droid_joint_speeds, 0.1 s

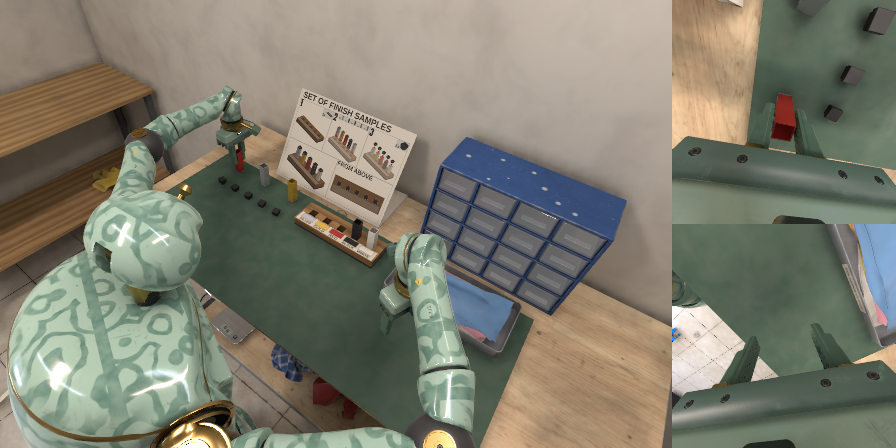R joints 115 35 -90 96 -118 121 110, 505 -162 162, -1 0 -100, 100 0 -1, 66. L joints 108 75 -97 60 -125 112 60, 466 638 67, 1 0 -100, -93 -37 -1, 25. Torso joints 274. Base. Camera 137 -433 884, 40 57 -72, 85 -53 5

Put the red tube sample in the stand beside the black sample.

[0.00, 0.00, 0.00, 0.00, 0.00, 0.00, 0.00, 0.40, 0.00, 0.00, 0.00, 0.00, 0.00, 0.00, 0.00, 0.87, 0.000, 0.000, 0.000, 0.00]
